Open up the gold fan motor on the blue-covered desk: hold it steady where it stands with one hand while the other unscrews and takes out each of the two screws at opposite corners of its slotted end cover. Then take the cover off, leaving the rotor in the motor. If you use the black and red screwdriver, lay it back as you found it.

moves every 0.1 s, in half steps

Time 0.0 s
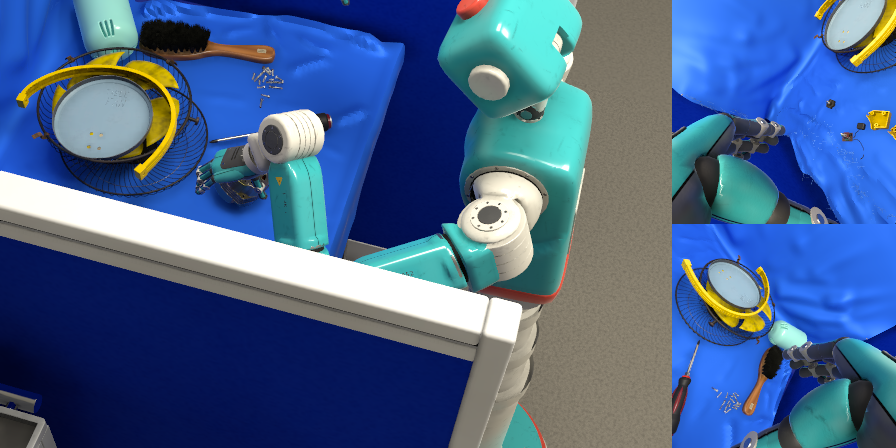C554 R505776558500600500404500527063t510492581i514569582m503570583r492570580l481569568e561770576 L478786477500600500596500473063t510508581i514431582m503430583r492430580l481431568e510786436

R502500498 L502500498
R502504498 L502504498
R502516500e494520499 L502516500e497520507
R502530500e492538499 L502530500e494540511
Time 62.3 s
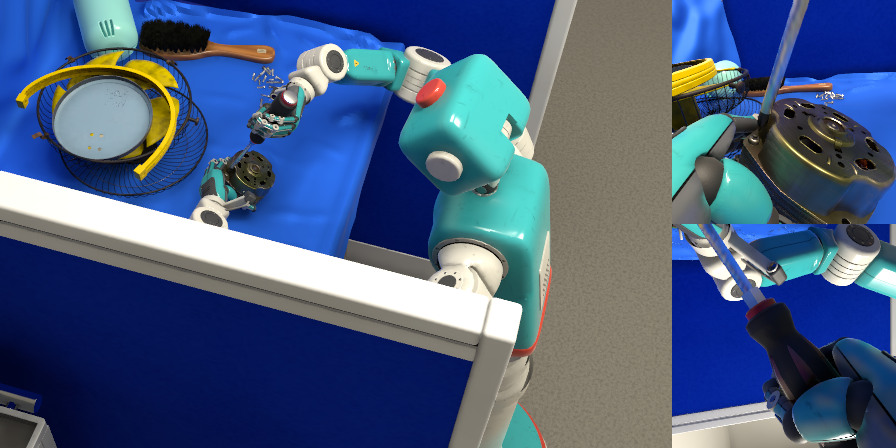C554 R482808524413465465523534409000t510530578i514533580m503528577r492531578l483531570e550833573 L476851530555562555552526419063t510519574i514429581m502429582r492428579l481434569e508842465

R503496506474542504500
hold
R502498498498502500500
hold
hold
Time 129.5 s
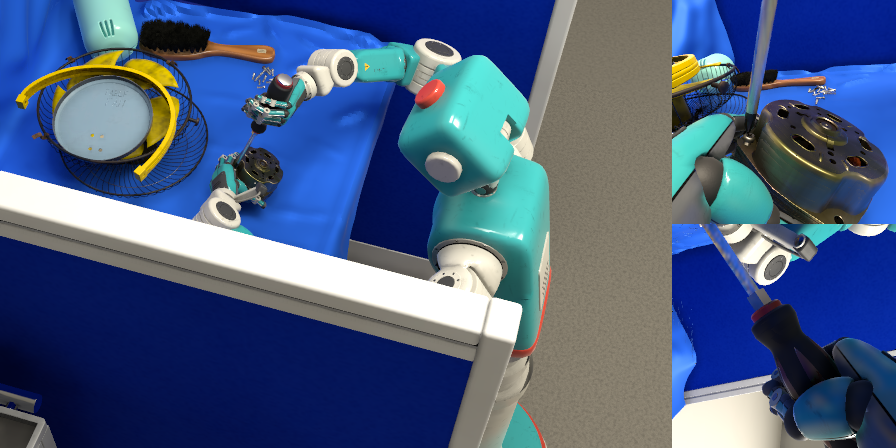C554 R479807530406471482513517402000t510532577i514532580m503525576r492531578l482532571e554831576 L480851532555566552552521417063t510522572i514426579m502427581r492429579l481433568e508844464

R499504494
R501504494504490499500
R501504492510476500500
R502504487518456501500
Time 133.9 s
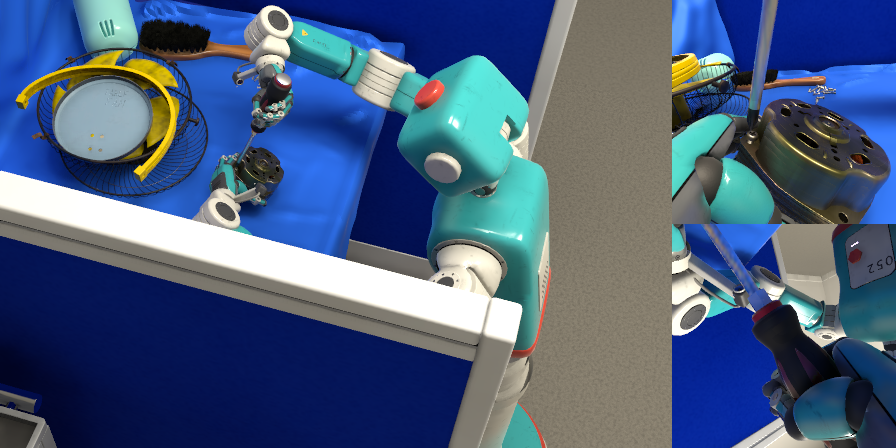C554 R483807524447485417573543446000t510533577i514531579m503525576r492531578l482532571e534823561 L480851531555565552552521417063t511517576i514425580m502428581r492429580l481434569e508844464

R496494511469578497500
R492494514467586495500
R492496514469586495500
R496498513471578497500
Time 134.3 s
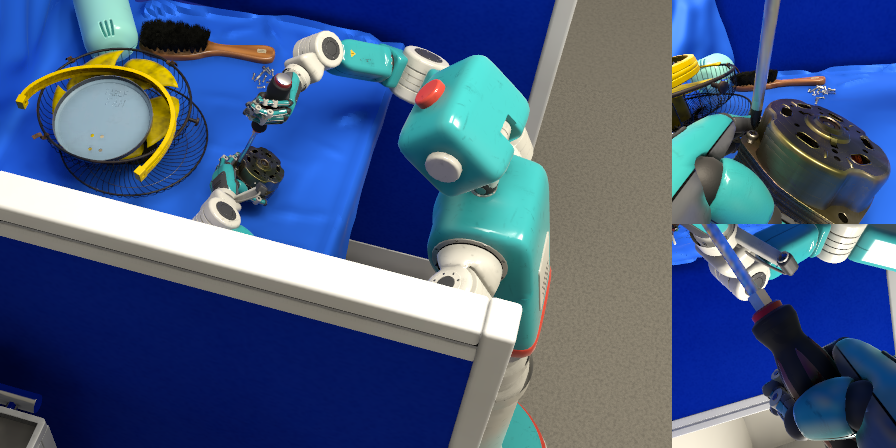C554 R480806529409474467527524407000t510533577i514531579m503525576r492531578l482532571e549833573 L480851532555566551552521417063t511517576i514425580m502428581r492429580l481434569e508844464

R501496508480548499500 Lt497498501i501505502m500505501
R504494501490518502500i498483489
hold
R502498498 Li501506502
hold
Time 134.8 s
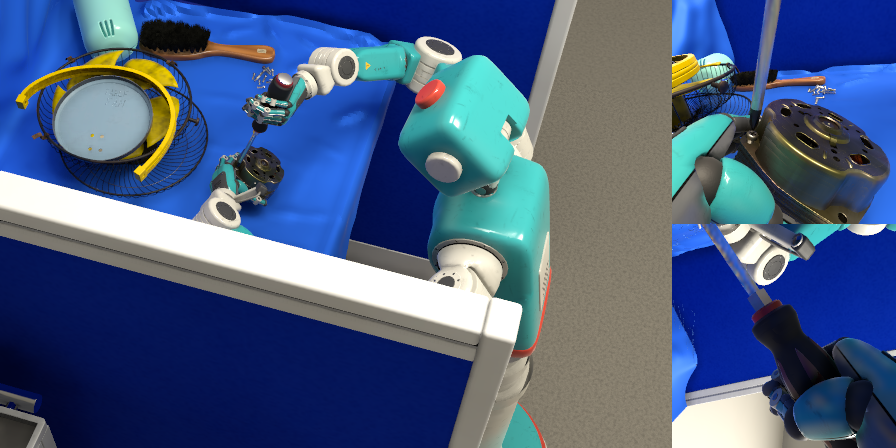C554 R480806530406472482513517402000t510533577i514531580m503525576r492531578l482532571e554831576 L480851532555566551552521417063t511517576i514426580m502428582r492429580l481434569e508844464

R504500499500500502500
R506504499499500504500
R504506497
R499504496
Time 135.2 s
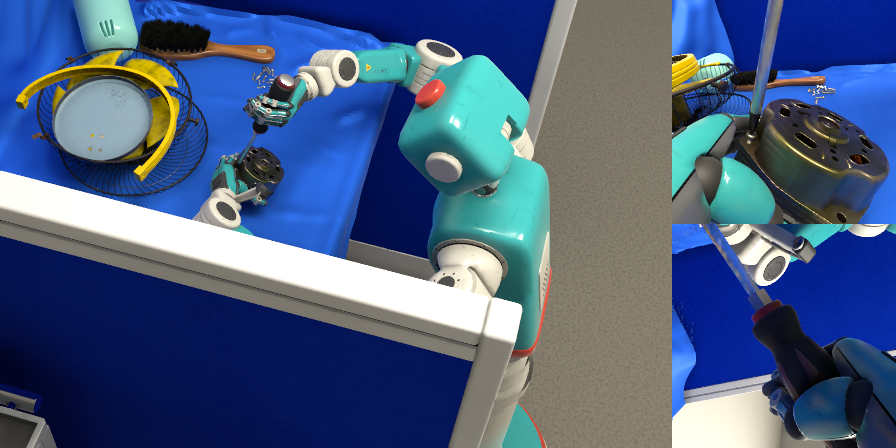C554 R480807530406470483513517402000t510533577i514531580m503525576r492531578l482532571e555832576 L480851532555566551552521417063t510517576i514426580m502428582r492429579l481434569e508844464

R499504494506488501500
R501504492513472502500
R504504489521452503500
R508504485525436504500
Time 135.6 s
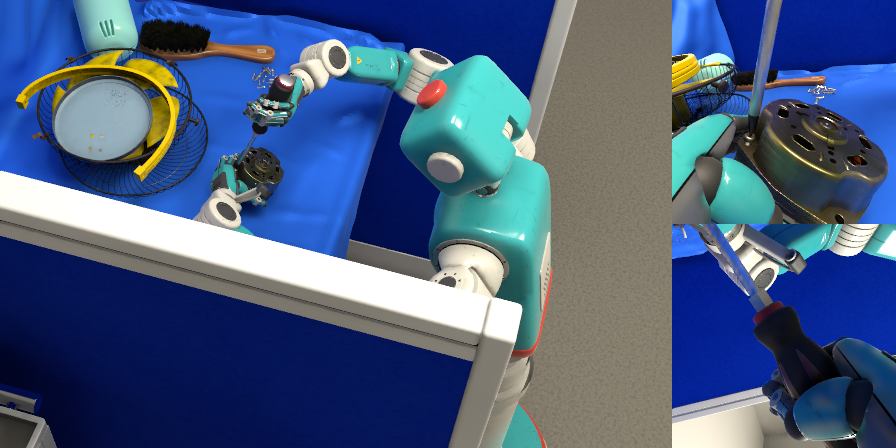C554 R480807529411472463531525408000t510533577i514531580m503525576r492531578l481531571e550834573 L480851531555566552552521417063t509517576i513426580m502427582r492428579l481434569e508844465

R509504484529426505500
R511506484532422507500
R514506485530422507500
R514506489527430506500
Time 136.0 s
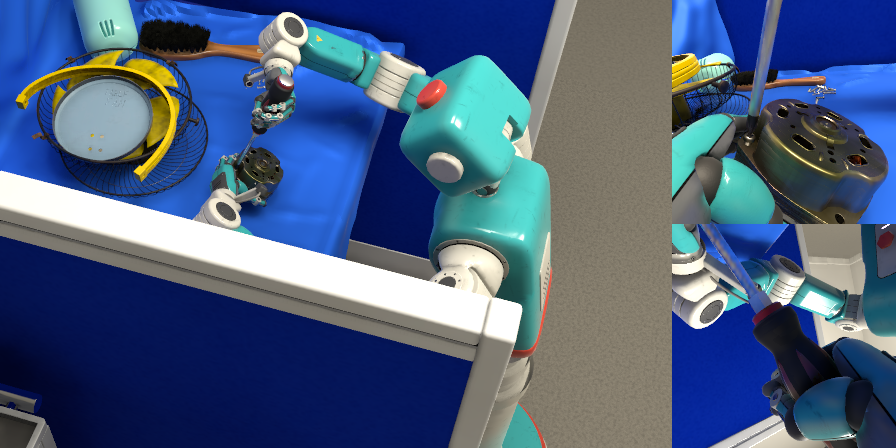C554 R483808525446482418571543444000t510533577i514531580m503525576r492531578l481531571e536826563 L480851531555566552552521417063t510517576i513426580m502427582r492428579l481434569e508844465

R513504492519454503500
R509500494
R510496498i498482488l501498499
R510492500498502500500
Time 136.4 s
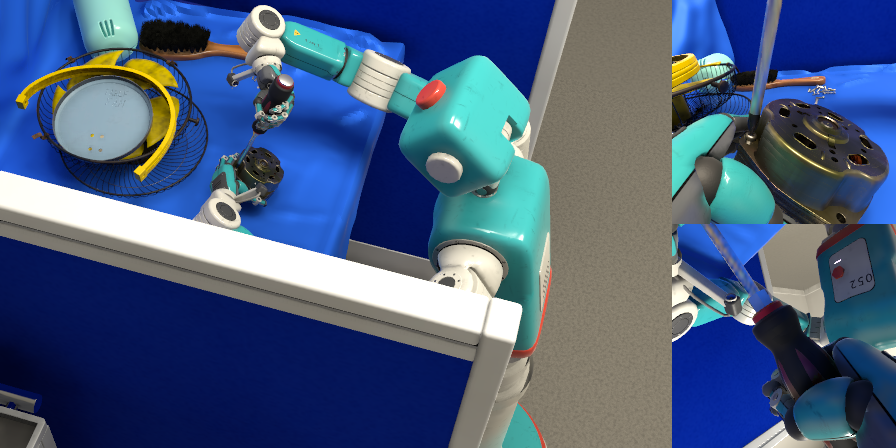C554 R485808524463489408580548463000t510533577i514531580m503525576r492531578l481531570e531820558 L480851532555565552552521417063t510517576i514426580m502427582r492428579l481434569e508844465

R502490502488528500500
R497490505477558498500
R494492511469578495500
R492494514465588496500
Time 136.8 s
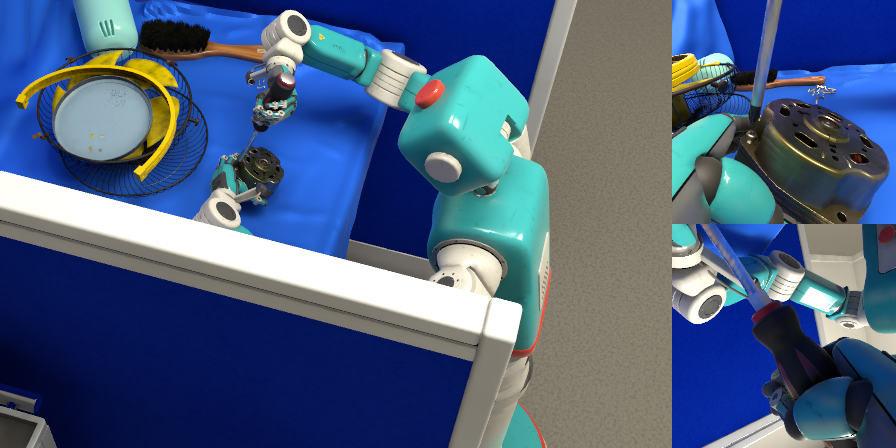C554 R483807526433478429561538431000t510533577i514531580m503525576r492531578l482531570e541829567 L480851532555566551552521417063t511517576i514426580m502427582r492429579l481434569e508844464

R492496514465588496500
R496498513469580495500
R501496508478554500500
R505494503488522502500t507522485l499499500
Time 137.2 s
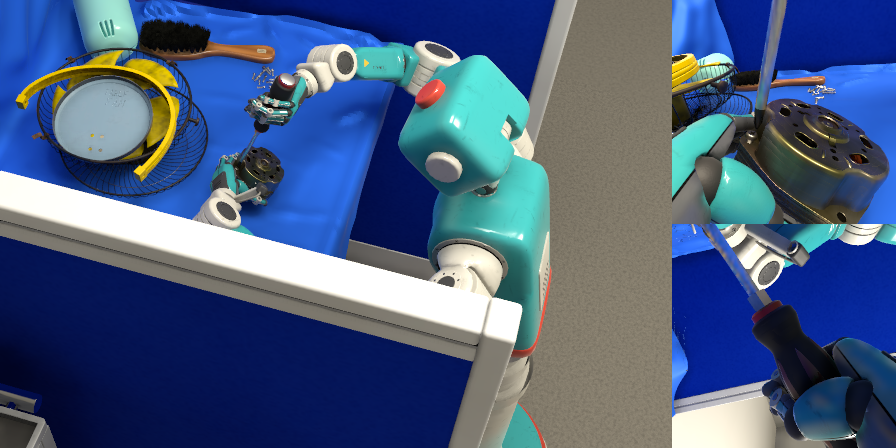C554 R481806530406471480515519403000t510533577i514531580m503525576r492531578l482531570e554832576 L480851532555566551552521417063t511517576i514426580m502427582r492429579l481434569e508844464

hold
R502498498500500500500
R501498496
R499500496
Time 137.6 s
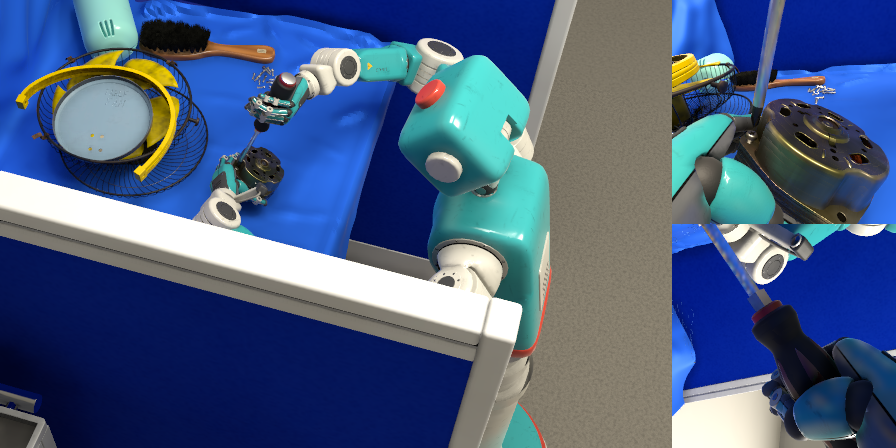C554 R481806530406470482513517402000t510533577i514531580m503525576r492531578l482532571e555831576 L480851532555566551552521417063t511517576i514426580m502427582r492429579l481434569e508844464

R497502496500500498500
R495504497
R497506496
R499504494504490499500
